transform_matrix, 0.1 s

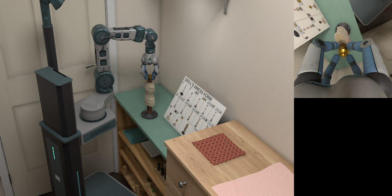R 456 -73 283, 0 1 -100, 4 100 1, 36, tips 0 -27 157, 27 0 157, 0 28 157, -27 0 157. Base. Camera -1000 -1467 1300, 62 60 -50, 70 -71 0
matrix: -0.999 0.038 0.000 0.456 0.038 0.999 0.005 -0.073 0.000 0.005 -1.000 0.283; gripper: 0.036; thumb: 0.000 -0.027 0.157; index: 0.027 0.000 0.157; middle: 0.000 0.028 0.157; ring: -0.027 0.000 0.157
base: 0.000 0.000 0.000

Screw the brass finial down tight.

matrix: -1.000 -0.008 0.000 0.455 -0.008 1.000 0.005 -0.073 0.000 0.005 -1.000 0.283
